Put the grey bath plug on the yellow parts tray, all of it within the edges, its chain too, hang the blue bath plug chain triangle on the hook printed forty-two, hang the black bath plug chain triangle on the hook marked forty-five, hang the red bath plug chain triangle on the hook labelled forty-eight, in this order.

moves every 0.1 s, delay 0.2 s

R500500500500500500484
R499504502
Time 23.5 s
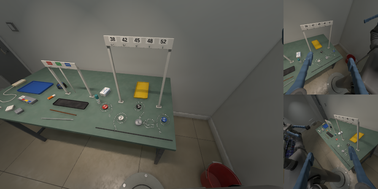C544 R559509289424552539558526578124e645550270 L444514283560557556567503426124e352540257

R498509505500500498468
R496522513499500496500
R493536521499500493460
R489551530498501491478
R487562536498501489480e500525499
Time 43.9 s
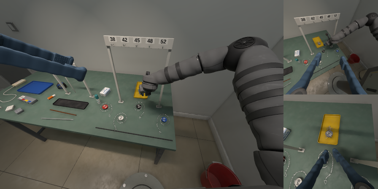C544 R506627381491584553599499517014e577530322 L459533308552565555572502430068e358541273

R529470440492492499504 L543554543495491505497
R538462457496492500500 L544558535495490504500
R546455473499493501506 L545561526494490504500
R553449487502494502500e571488449 L546564517494489504500
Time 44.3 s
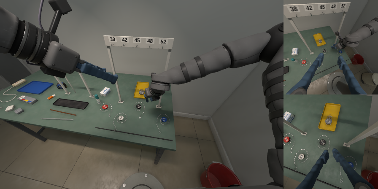C544 R514619359488589544596500526016e590519315 L473550323543572554577501436052e369541290

R557445495505495502500e573497443 L546567510493488505500
R558443498506495502500e575511440 L545569503493487505500
R559443500507495502504e570518437 L543570499493487504500
R559443500507495502500e562521435 L542571495493486504500e564513535
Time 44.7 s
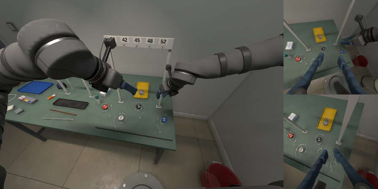C544 R531602354483587546594501533020e611514299 L488571329533578553584501446052e384543305

R559443501507494503500e555529437 L541572493493486503500e564508529
R559442501507494503500e547534440 L541572492493485503500e566498524
R560443501507495503500 L541571493493485503500e566493519
R557447500506495502500 L540571493493485502500e568496515
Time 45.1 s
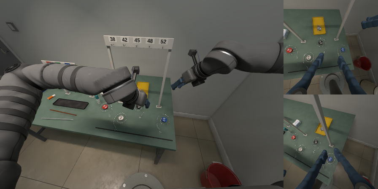C544 R550583354478583552592501539024e633520278 L502594328522584550591501460052e405547317

R551451500506496502503 L539572493493485502500e569502512
R540461500505496501503 L539572493493485501500e569509508
R529472500504497501503 L539572494494484501500e568518504
R517483500 L538568494495485500500e564520500
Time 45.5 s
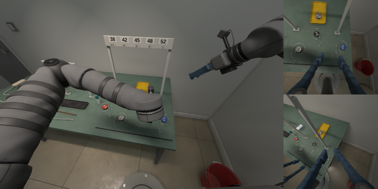C544 R568566354472578556590500544024e644531262 L515618325511588546597501476052e427546323

L535562494495486499500e556525497
R503497500 L528549495496489499500
L520535497497492499500
L512521498
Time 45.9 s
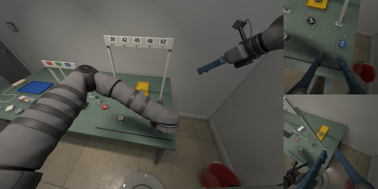C544 R574557354470576557589500547027e647532258 L527636323502591542600501493052e449549323

hold
hold
hold
hold
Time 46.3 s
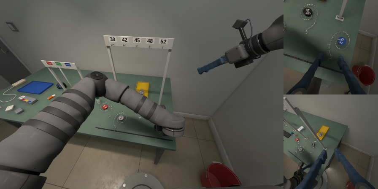C544 R574560354471576558589500546027e646535257 L531647322500591541600500498052e456558322

L500503502500499500460
L501507505500498500460
L501513509499497500460
L502518512499497500500
L501520511499497500469
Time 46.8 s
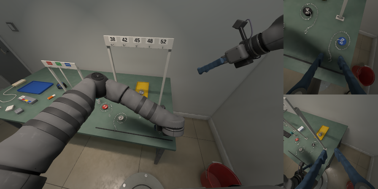C544 R574560354471576558589500546027e646535257 L531648323500591541600500499048e456559322

L501520509499497499500
L501517506
L501515503
L500512501
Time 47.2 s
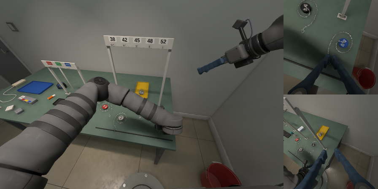C544 R574560354471576558589500546027e646535257 L531654327499592539600500503004e457563322

L500509500
L500507500
hold
L500503500
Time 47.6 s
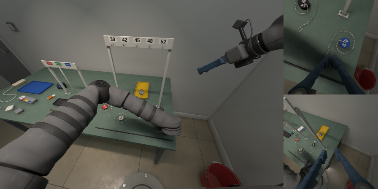C544 R574560354471576558589500546027e646535257 L531658327499592539600500503004e457566321

L500503500500500500495
hold
hold
hold
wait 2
